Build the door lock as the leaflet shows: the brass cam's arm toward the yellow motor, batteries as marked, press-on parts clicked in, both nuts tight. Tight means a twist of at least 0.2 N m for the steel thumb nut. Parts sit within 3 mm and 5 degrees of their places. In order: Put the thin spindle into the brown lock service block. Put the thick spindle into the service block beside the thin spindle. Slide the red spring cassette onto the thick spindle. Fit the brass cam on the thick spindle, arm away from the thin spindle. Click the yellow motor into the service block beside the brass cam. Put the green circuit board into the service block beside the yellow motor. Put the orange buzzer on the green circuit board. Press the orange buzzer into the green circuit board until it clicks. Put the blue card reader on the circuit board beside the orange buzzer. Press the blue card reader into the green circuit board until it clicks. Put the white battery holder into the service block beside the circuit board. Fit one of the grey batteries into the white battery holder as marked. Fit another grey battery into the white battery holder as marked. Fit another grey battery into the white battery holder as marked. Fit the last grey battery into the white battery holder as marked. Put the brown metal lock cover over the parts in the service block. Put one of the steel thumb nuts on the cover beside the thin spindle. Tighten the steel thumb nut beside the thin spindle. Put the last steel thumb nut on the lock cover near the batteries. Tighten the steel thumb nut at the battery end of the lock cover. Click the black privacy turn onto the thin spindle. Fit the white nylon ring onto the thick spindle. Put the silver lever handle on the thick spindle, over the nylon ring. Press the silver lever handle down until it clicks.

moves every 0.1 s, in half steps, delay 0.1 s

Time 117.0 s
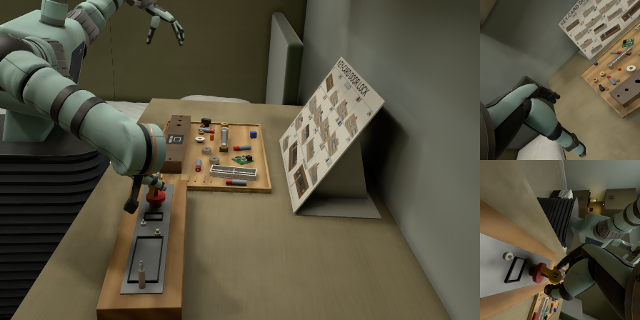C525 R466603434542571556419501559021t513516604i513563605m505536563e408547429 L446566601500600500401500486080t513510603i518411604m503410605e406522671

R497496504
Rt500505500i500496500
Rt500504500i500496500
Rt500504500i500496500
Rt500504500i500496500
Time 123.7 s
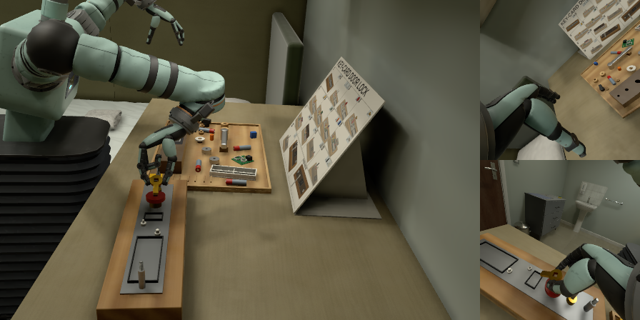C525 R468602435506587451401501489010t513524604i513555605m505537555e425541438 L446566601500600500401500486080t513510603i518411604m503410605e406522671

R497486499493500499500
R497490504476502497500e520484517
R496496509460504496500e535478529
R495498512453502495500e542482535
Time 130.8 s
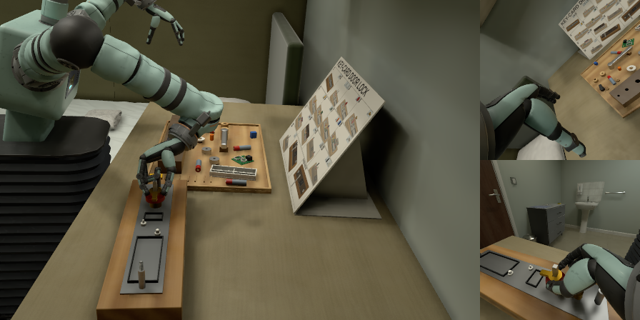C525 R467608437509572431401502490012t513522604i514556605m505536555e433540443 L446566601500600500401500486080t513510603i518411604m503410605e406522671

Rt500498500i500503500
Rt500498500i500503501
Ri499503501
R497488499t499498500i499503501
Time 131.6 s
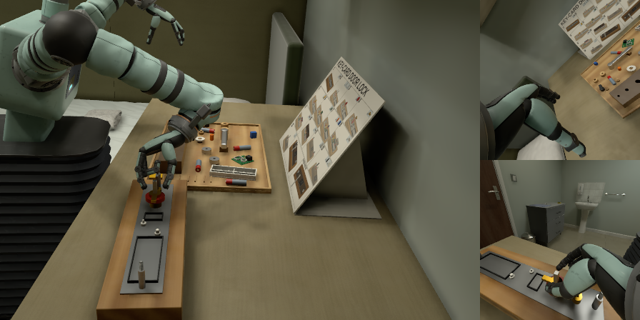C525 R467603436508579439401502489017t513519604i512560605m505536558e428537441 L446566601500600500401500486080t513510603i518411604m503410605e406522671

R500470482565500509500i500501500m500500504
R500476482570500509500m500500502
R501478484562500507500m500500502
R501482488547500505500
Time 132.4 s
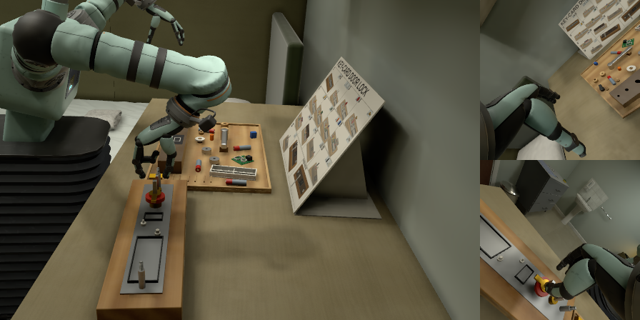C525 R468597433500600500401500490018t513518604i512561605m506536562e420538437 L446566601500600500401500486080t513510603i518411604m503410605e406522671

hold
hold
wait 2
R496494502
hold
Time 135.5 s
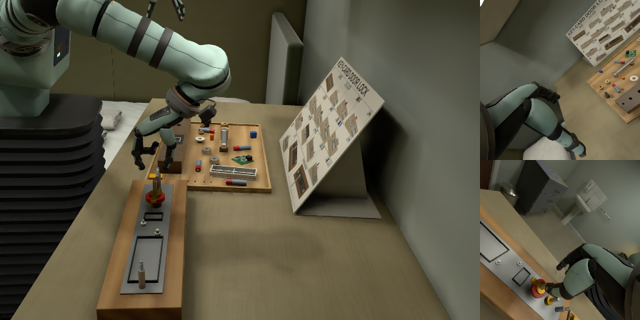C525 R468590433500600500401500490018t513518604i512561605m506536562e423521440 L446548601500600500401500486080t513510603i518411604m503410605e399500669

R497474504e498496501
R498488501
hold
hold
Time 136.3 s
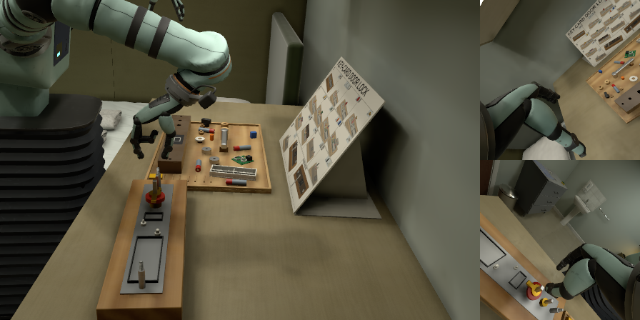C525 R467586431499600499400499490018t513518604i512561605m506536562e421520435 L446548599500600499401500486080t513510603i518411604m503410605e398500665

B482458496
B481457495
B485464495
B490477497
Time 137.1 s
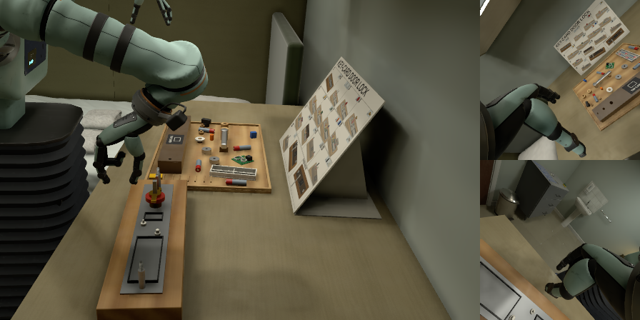C525 R459586408500600499400499492018t513518604i512561605m506536562e414520414 L441548577500600499401500487080t513510603i518411604m503410605e394501644

hold
hold
hold
hold
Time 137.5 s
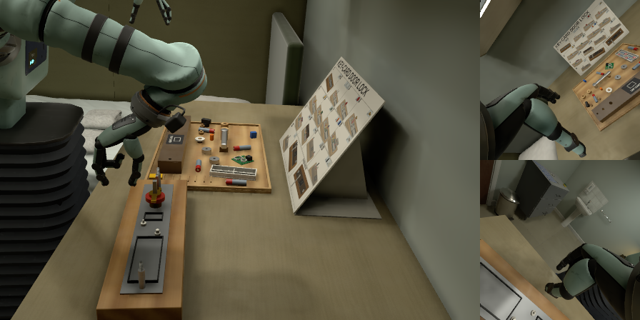C525 R458587405500600500400500492018t513518604i512561605m506536562e414520414 L440547574500600500401500488080t513510603i518411604m503410605e394500643

hold
hold
R497500499 L497500499
R496514497e505520497 L499512498e507514501
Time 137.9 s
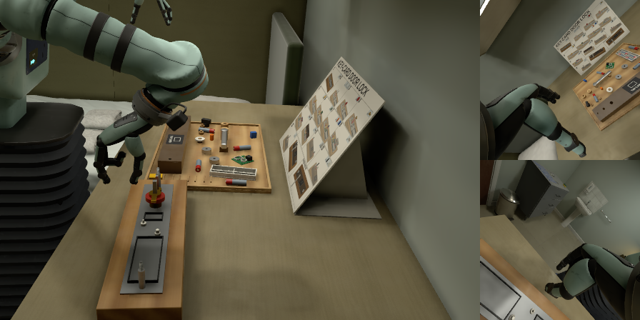C525 R459587406500600500400500492018t513518604i512561605m506536562e414520414 L440548575500600500401500488080t513510603i518411604m503410605e394500644

R498530501e506542494 L500530500e513532502
R501544502499500503500e505556493 L501544502499500503500e515544503
R502544504e504558491 L502546504e515544503
R499534503500500500500e499548489 L499538503500500500500e513540502
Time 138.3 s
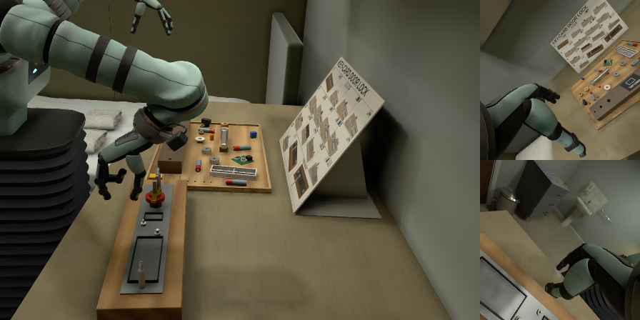C525 R459597406498600499400498492018t513518604i512561605m506536562e414531412 L441557575499600500401499488080t513510603i518411604m503410605e397509644

R494528501e495546491 L494530501e510538501
R493520499501500497500e492550489 L491520500e505538502
R494504501e493536490 L491504500501500497500e501524502
R496494502e498514496
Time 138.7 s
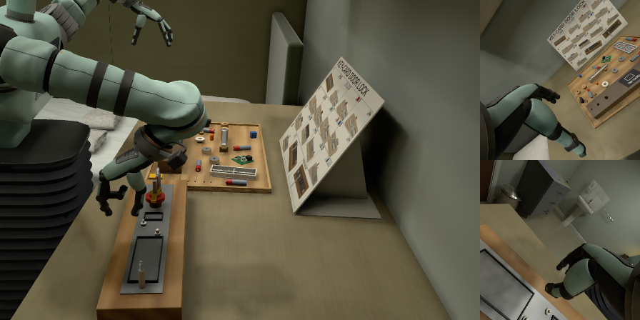C525 R459602406500600500400500492018t513518604i512561605m506536562e412541409 L441563574500600500401500488080t513510603i518411604m503410605e398516645

L495494503
hold
hold
E501500
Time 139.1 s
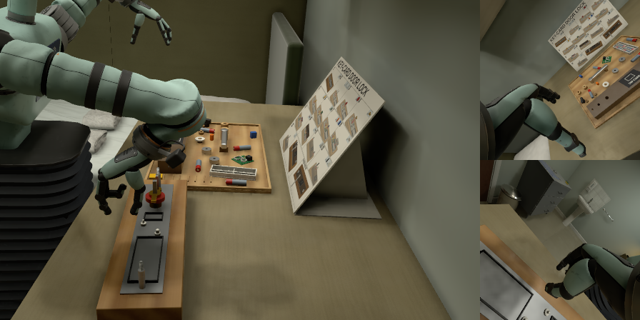C525 R458601406500600500400500492018t513518604i512561605m506536562e412540409 L440562575500600500401500488080t513510603i518411604m503410605e398515645

E513500
E530500
E542500
L496498502 E536500
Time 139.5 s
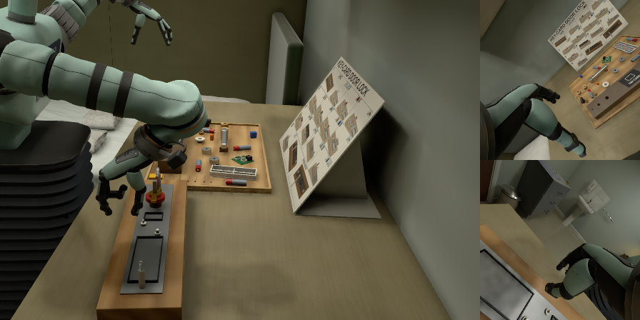C525 R459602406499600500400499492018t513518604i512561605m506536562e412540409 L440562575500600500401500488080t513510603i518411604m503410605e398515645

hold
hold
hold
hold
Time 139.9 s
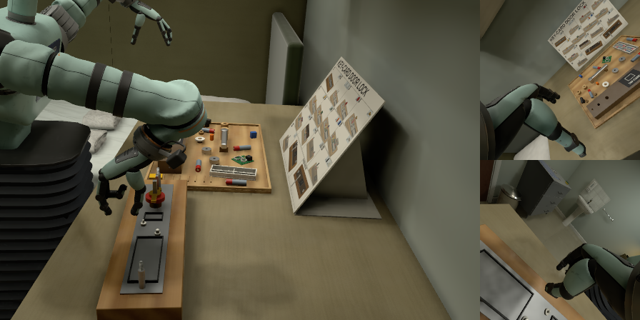C525 R459602406500600500400500492018t513518604i512561605m506536562e412540409 L440562575500600500401500488080t513510603i518411604m503410605e398515645

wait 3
Rt500498501i500502501m500500502
Rt500491501i501510501m499502513
Rt500481501i502519500m498514531
Rt500476499i504521499m498538539
Rt500480498i505518498m500547528
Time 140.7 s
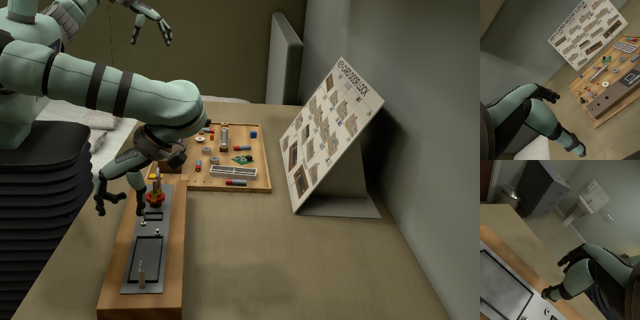C525 R459602406499600500400499492051t513501606i514580606m504549594e412540409 L440562575500600500401500488080t513510603i518411604m503410605e398515645

Ri506510498m502539511
Rm502521501
Rm501509499
hold
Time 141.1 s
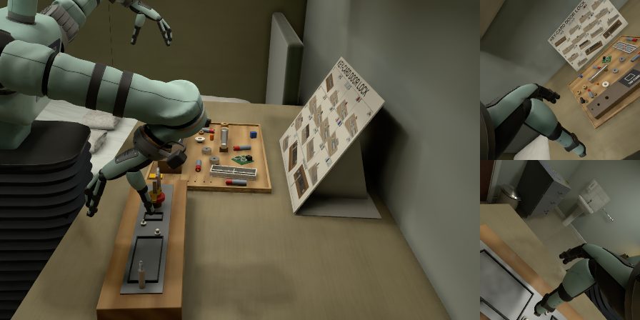C525 R459602406499600500400499492081t513490603i520589604m505588605e412540409 L440562575500600500401500488080t513510603i518411604m503410605e398515645

Rt500503501i500499500m500499500
R498486513t500511501i500493501m500493500
R497470530t500516501i500488501m500488500
R498460558i500486500m500488500
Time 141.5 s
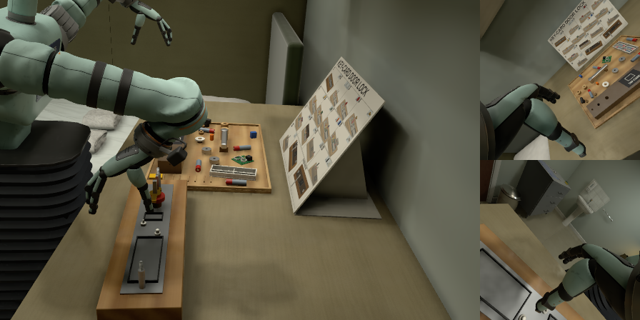C525 R459599409500600500400500492070t513500605i520582605m505582605e412540409 L440562574500600500401500488080t513510603i518411604m503410605e398515645

R498456585t500510500i500488500m500488500
R501470605500498500500t500505500i500489500m500488500
R501494618t500506500i500494500m500495500
R500508622500498500500i500496500m500495500
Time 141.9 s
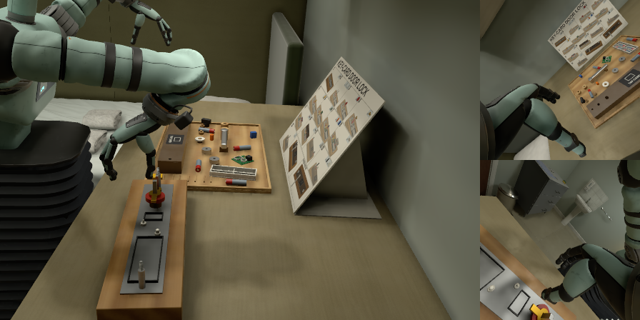C525 R459594431500600499400500490046t513509605i520568605m505569605e416539411 L440562575500600500401500488080t513510603i518411604m503410605e398515645

R500510622t500504500i500499500m500499500
R500510622503498501500t500499500
R498514623t500501500i500499500m500499500
R498530616502498499500t500505500i500496500m500496500
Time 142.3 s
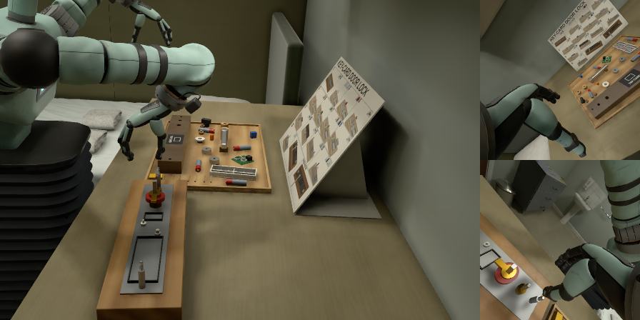C525 R460597457500600499401500488043t513512605i520567605m505568605e428543418 L440562575500600500401500488080t513510603i518411604m503410605e398515644

R500552603t500501500i500499500m500499500
R499566580i500501500
R497568556
R497554535i500501500
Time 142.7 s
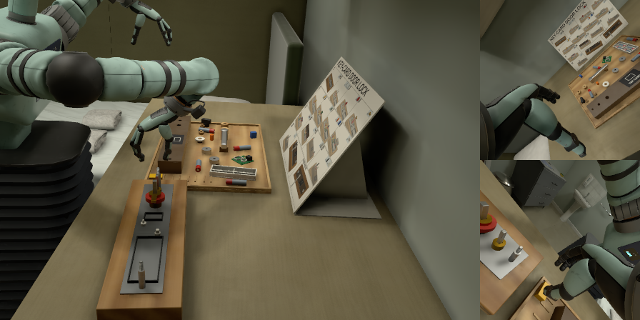C525 R460610475500600499401500488040t513513605i520566605m505566605e439554426 L440562575500600500401500488080t513510603i518411604m503410605e398515644

R498534520502500499500
R497518511
hold
hold
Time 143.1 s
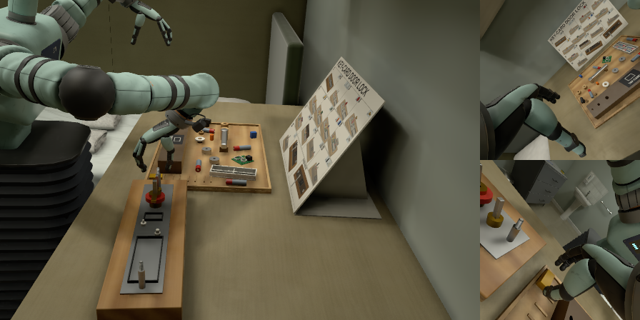C525 R460615478500600499401500487041t513513605i520566605m505566605e440558428 L440562575500600500401500488080t513510603i518411604m503410605e398515645

hold
hold
hold
R499498498
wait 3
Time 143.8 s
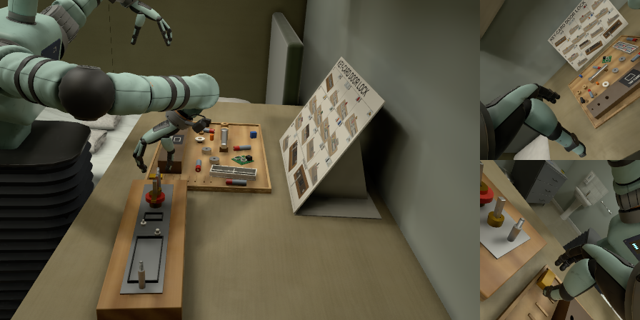C525 R460616478500600499401500487041t513513605i520566605m505566605e440558428 L440562575500600500401500488080t513510603i518411604m503410605e398515645

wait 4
R497498499
R496506499502502499500
R496514499502504499500
R496518499
R498520501
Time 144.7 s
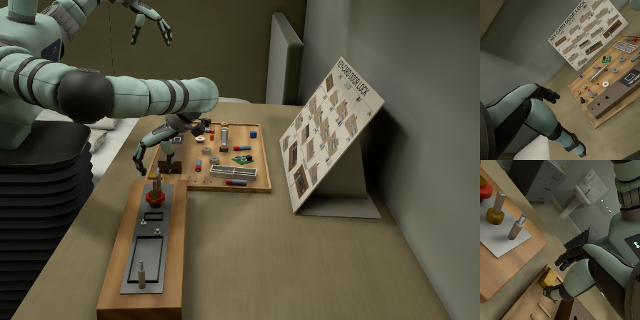C525 R460619478500600500401500489041t513513605i520566605m505566605e440560427 L440562575500600500401500488080t513510603i518411604m503410605e398515645

R498514501
R498508501
hold
hold
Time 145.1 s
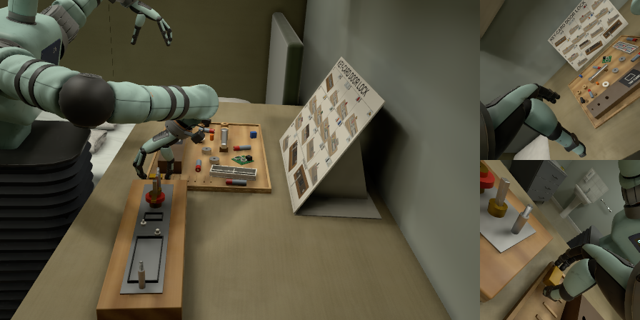C525 R460621478500600500401500489041t513513605i520566605m505566605e440561428 L440562575500600500401500488080t513510603i518411604m503410605e398515645

R498498501
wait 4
Rt500505500i500495500m500495500
hold
Rt500505500i500495500m500495500
Rt500505500i500495500m500495500
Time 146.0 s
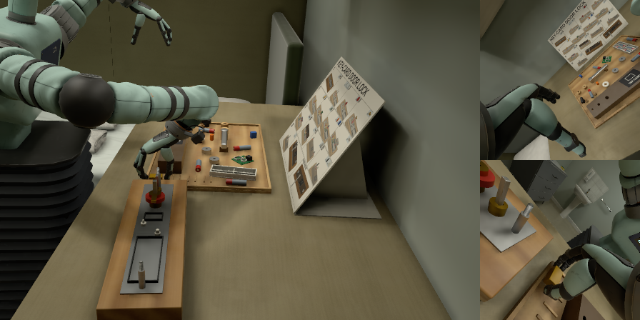C525 R460622478500600500401500489033t513517605i520562605m505562605e440561428 L440562575500600500401500488080t513510603i518411604m503410605e398515645

Rt500505500i500495500m500495500
Rt500505500i500495500m500495500
Rt500507498i499497499m500497499
Rt502521493i498491497m500491496
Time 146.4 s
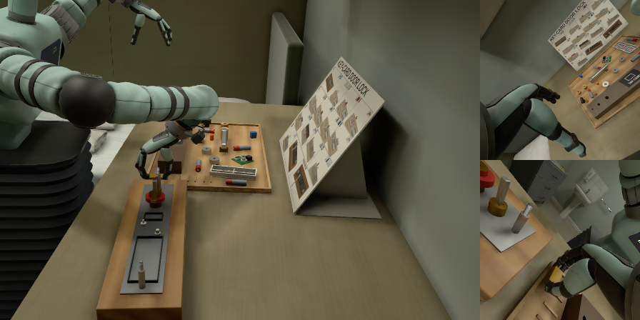C525 R460621478500600500401500489027t513519605i520558606m505558606e440561428 L440562575500600500401500488080t513510603i518411604m503410605e398515645

Rt503533486i498484495m500485493
Rt504536484i498482494m499483493
Ri498481493m499482492
hold
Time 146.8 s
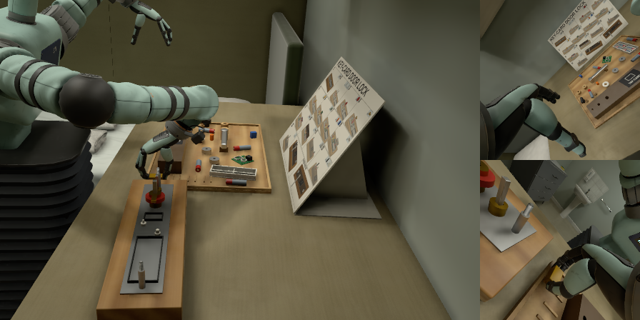C525 R460622478500600500401500489024t513522604i520558605m505558605e440561428 L440562575500600500401500488080t513510603i518411604m503410605e398515645

hold
Ri498481494
hold
hold
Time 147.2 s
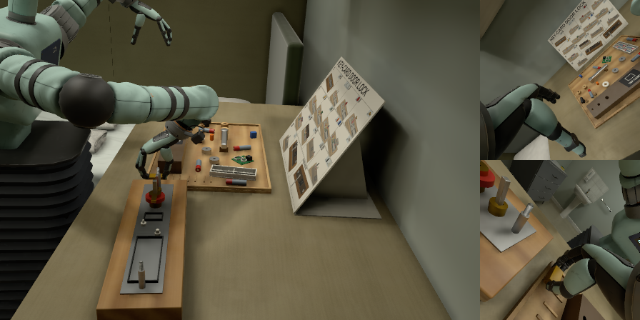C525 R460622478500600500401500489024t513521604i521557605m506558605e440561428 L440562575500600500401500488080t513510603i518411604m503410605e398515645

Rt506535484
hold
hold
Rt504535484
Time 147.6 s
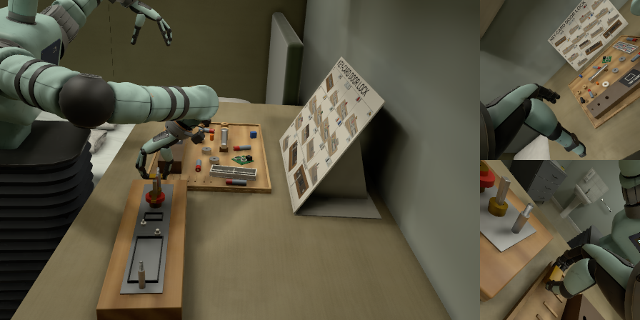C525 R460622478500600500401500489024t514521604i521557605m506557605e440561428 L440562575500600500401500488080t513510603i518411604m503410605e398515645

Rt503535484
Rt502535484
hold
hold
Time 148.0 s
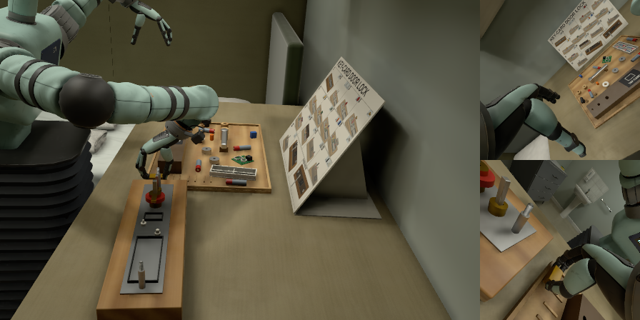C525 R460622478500600500401500489024t513521604i521557605m506558605e440561428 L440562575500600500401500488080t513510603i518411604m503410605e398515645

hold
R496482501
R496468501
R497466499
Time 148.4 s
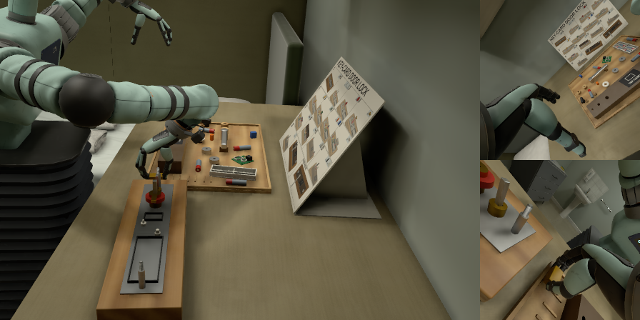C525 R460619478500600500401500489024t513521604i521557605m506558605e440559427 L440562575500600500401500488080t513510603i518411604m503410605e398515645

R497470499
R498480501
hold
hold
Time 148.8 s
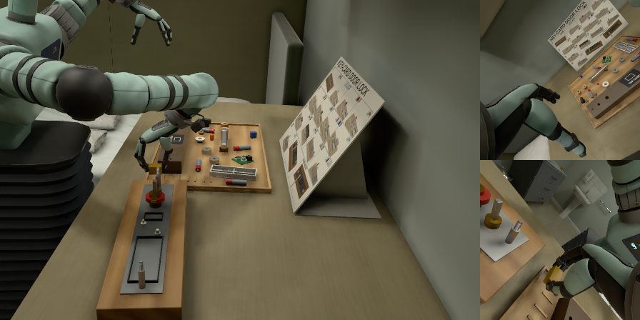C525 R460614478500600500401500489024t513521604i521557605m506558605e440557427 L440562575500600500401500488080t513510603i518411604m503410605e398515645

hold
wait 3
R498472501
R499448496
R500436481
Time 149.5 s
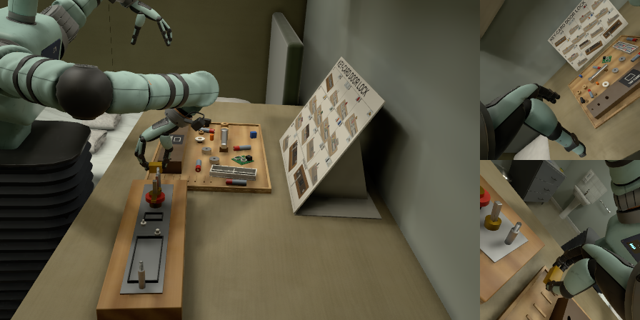C525 R460611478500600500401500489024t513521604i521557605m506558605e439554427 L440562575500600500401500488080t513510603i518411604m503410605e398515645

R503434459
R508448423500502500500
R515464394
R517472381499502503500
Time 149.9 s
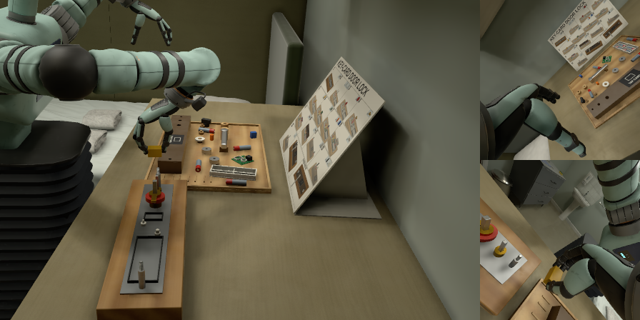C525 R462599465500600501400501490024t513521604i521557605m506558605e431545420 L440562575500600500401500488080t513510603i518411604m503410605e398515645

R518474376
R519472378498502501500
R517476385497504499500
R513498405
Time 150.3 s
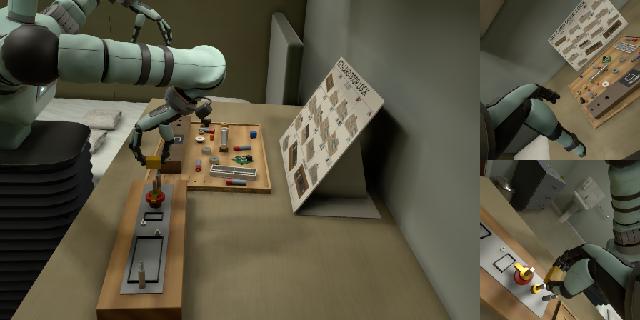C525 R466593438499600501400499492024t513521604i521557605m506558605e423538416 L440562575500600500401500488080t513510603i518411604m503410605e398515645

R508522430496500501500
R506550460496500501500
R502568487
R499558498
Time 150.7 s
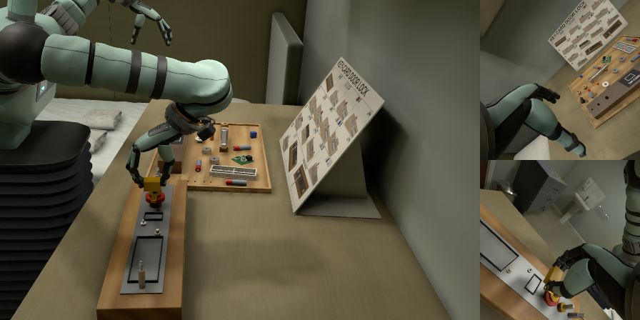C525 R468601425499600500400499494024t513521604i521557605m506558605e424543415 L440562575500600500401500488080t513510603i518411604m503410605e398515645

R498536501
R496514501
hold
hold
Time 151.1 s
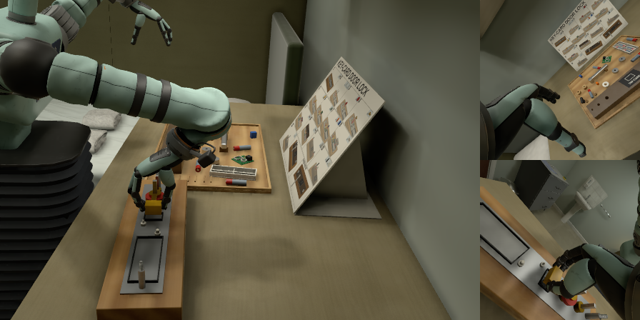C525 R468609424499600500400499493024t513521604i521557605m506558605e424545415 L440562575500600500401500488080t513510603i518411604m503410605e398515645

hold
hold
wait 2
R497496503
hold
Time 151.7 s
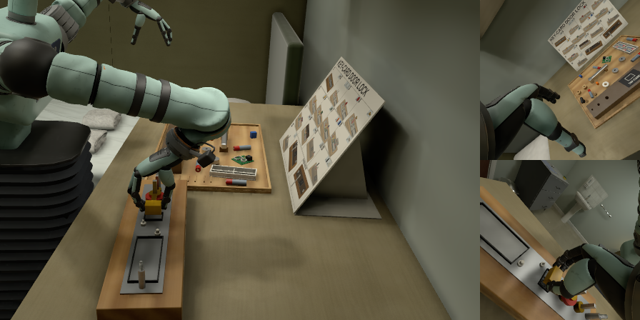C525 R468609425499600500400499493024t513521604i521557605m506558605e424545415 L440562575500600500401500488080t513510603i518411604m503410605e398515645

hold
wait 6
R498502501502500499500
R498506501
R498506501502500499500
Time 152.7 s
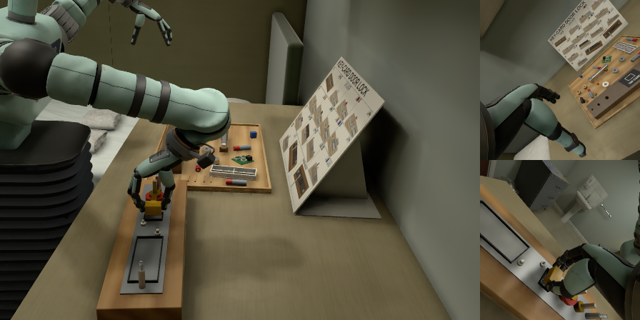C525 R468610425499600501400499493024t513521604i521557605m506558605e424546415 L440562575500600500401500488080t513510603i518411604m503410605e398515645

R498506501
R496504501
R497502503
R499500503
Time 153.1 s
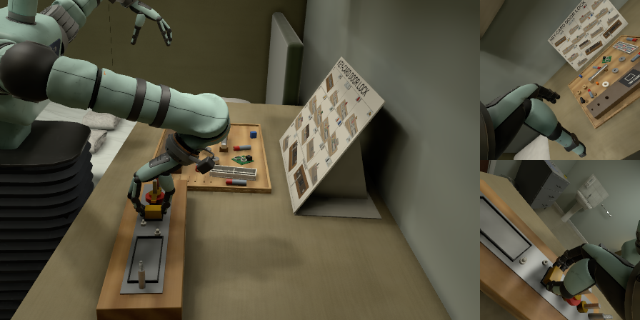C525 R468612425499600501400499493024t513521604i521557605m506558605e424546415 L440562575500600500401500488080t513510603i518411604m503410605e398515645

hold
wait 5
R498504501
R498510501
R498514501
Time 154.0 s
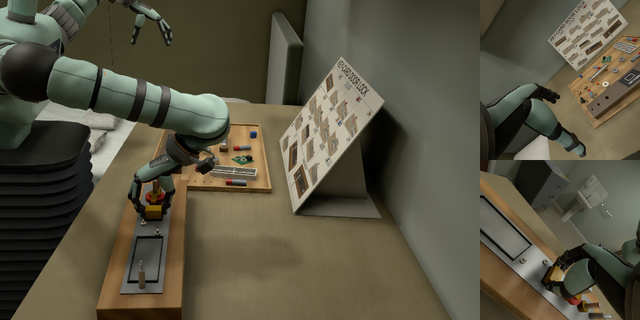C525 R468612425499600501400500493024t513521604i521557605m506558605e425547415 L440562575500600500401500488080t513510603i518411604m503410605e398515645

R498520501
R498522501
R499524498
R500524500
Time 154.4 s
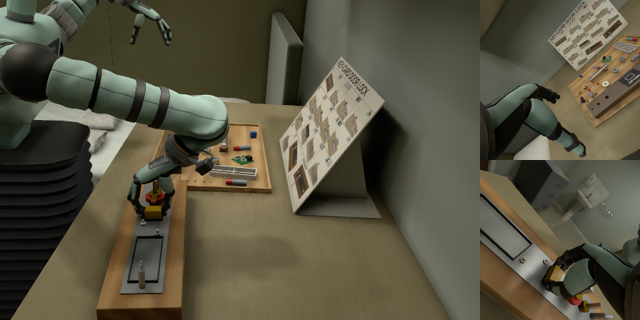C525 R468612425500600501400500494023t513520604i521556605m506557604e425547415 L440562575500600500401500488080t513510603i518411604m503410605e398515644

R500524500t505535484i498487496
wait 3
Rt503536484m498486495
Ri498491498m499488496
hold
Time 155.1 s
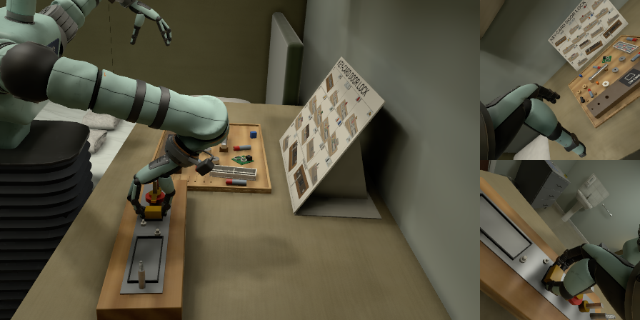C525 R468613425500600501400500493024t514521604i522557604m506557604e425547415 L440562575500600500401500488080t513510603i518411604m503410605e398515644

hold
hold
R497512499
R497502499
R497496499
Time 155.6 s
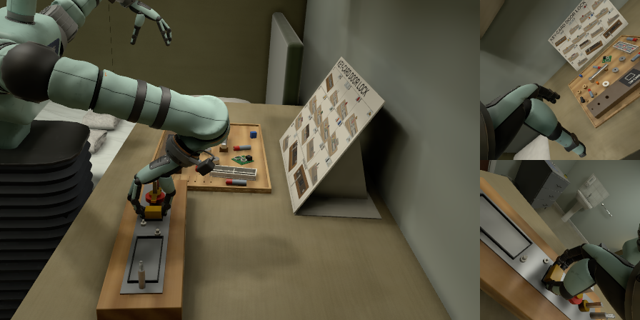C525 R468612425499600501400499493024t514522604i522558605m507558604e425547415 L440562575500600500401500488080t513510603i518411604m503410605e398515645

R496494499t505534484
R496492499t505533485i498488497
hold
Rt504533485i498489497
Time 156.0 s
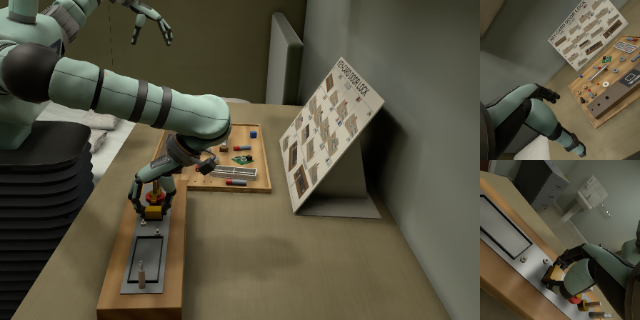C525 R469612425499600501400499493024t514523604i522559605m507559605e425547415 L440562575500600500401500488080t513510603i518411604m503410605e398515645

Ri498490498m499487496
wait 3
R494494500t502517494i499495499m499493498
Rt500499500i500499500m500499500
Ri500501500m500501500
Rt500499500i500502500m500502500
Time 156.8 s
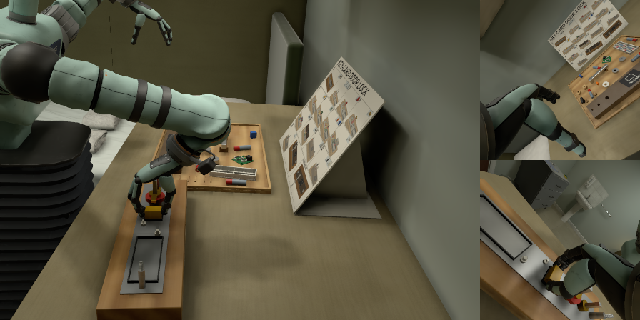C525 R468612425499600501400499493028t513519604i522560606m508560605e424546415 L440562575500600500401500488080t513510603i518411604m503410605e398515645

Ri500503500m500503500
Rt501500499i500504500m500503500
Rt500495500i500505500m499505500
Rt500494500i499502500m499502500
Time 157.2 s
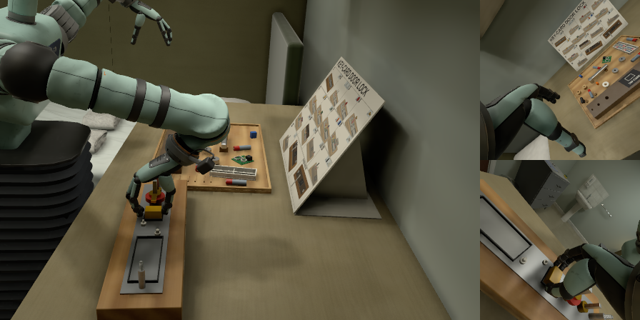C525 R468612425499600501400499493034t513517604i522564606m507564605e424546415 L440562575500600500401500488080t513510603i518411604m503410605e398515644

Rt500496500m498500500
Rt500499500i499499500
R498490501
R498476501
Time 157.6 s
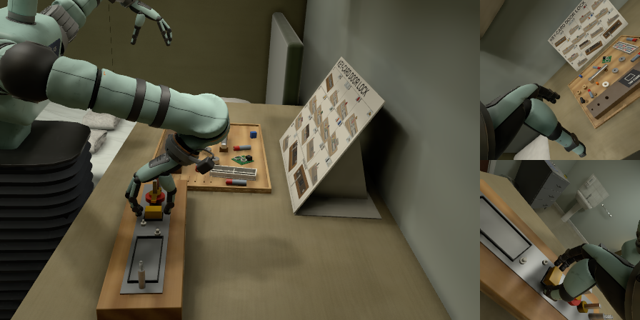C525 R468611424499600501400499493038t513514604i521564606m506564605e424546415 L440562575500600500401500488080t513510603i518411604m503410605e398515644

R499470503
R497474503
R496482501
hold
